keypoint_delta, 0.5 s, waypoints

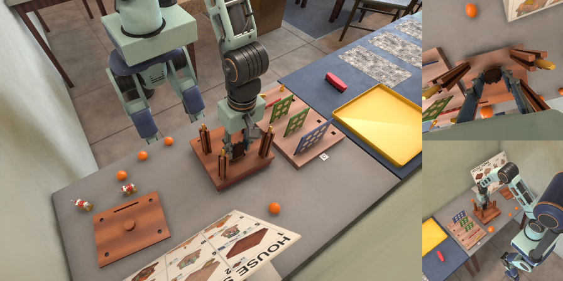R 55 553 366, 1 100 -1, -88 0 -48, 46. Base. Camera 629, -3 81 58, 100 4 0

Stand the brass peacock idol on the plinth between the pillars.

R501501499491500497508500506
